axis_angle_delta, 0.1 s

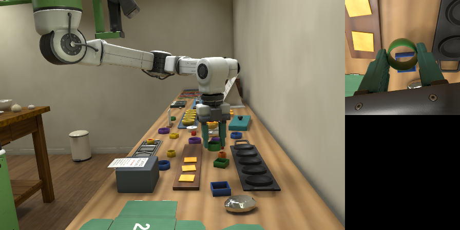R 784 -1 125, 0 0 -100, 97 22 0, 42. Base. Camera 779 -837 386, -14 97 -20, 99 13 -6

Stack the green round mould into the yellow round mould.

position: -3.3 4.4 0.0; rotation: 0.00 0.01 -1.00 1.5; gripper: 3.7
base: 0.0 0.0 0.0
